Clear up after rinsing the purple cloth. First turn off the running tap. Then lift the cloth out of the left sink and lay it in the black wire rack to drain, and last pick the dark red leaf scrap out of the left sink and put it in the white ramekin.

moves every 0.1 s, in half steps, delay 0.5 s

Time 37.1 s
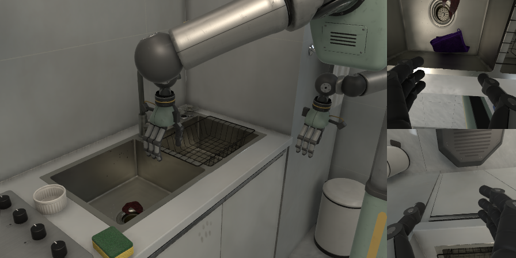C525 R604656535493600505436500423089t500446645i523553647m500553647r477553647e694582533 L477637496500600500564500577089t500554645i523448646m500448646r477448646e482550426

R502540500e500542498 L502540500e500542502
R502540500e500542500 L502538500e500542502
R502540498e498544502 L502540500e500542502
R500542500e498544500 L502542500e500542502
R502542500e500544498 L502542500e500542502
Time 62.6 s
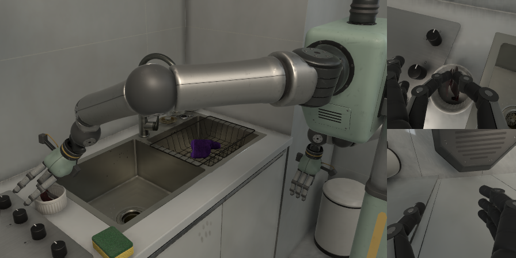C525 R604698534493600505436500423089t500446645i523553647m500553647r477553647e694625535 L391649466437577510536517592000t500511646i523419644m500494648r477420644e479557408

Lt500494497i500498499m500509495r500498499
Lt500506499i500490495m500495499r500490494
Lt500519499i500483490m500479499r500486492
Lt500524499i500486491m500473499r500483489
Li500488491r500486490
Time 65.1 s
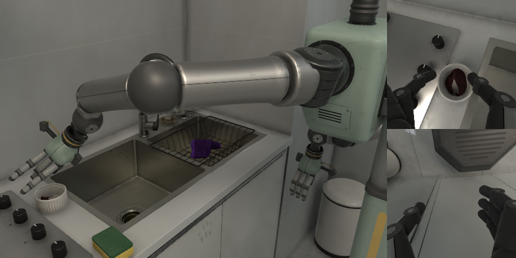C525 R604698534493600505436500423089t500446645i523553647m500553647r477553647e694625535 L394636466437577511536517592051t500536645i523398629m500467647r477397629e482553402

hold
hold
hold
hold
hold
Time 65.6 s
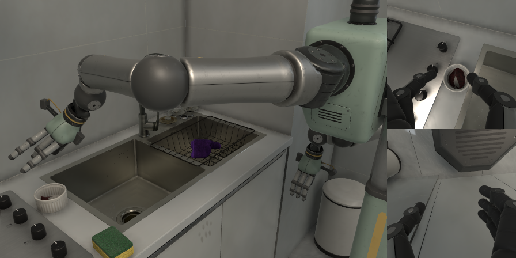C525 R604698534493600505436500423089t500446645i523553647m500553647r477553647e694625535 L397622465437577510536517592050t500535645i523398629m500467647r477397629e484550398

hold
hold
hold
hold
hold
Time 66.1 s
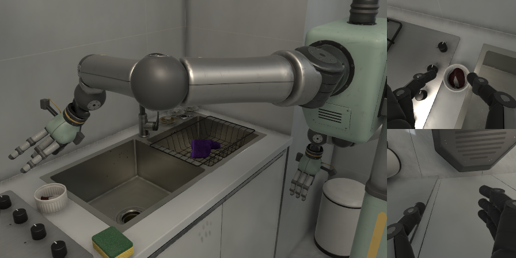C525 R604698534493600505436500423089t500446645i523553647m500553647r477553647e694625535 L397622465437577510536517592050t500535645i523398629m500467647r477397629e484550398

hold
hold
hold
hold
hold
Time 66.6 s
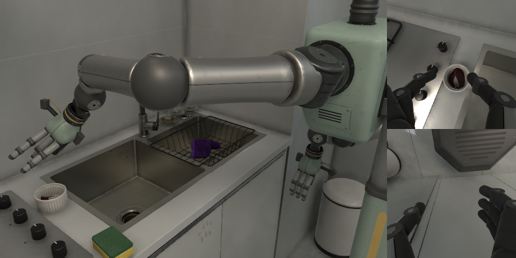C525 R604698534493600505436500423089t500446645i523553647m500553647r477553647e694625535 L397622465437577510536517592050t500535645i523398629m500467647r477397629e484550398

hold
hold
hold
hold
hold
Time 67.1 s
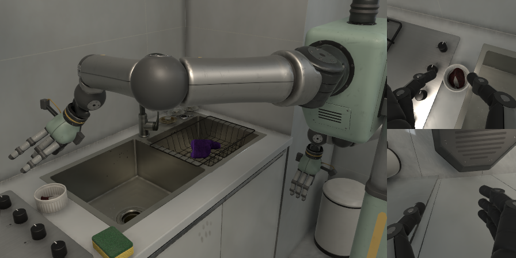C525 R604698534493600505436500423089t500446645i523553647m500553647r477553647e694625535 L397622465437577510536517592050t500535645i523398629m500467647r477397629e484550398

done
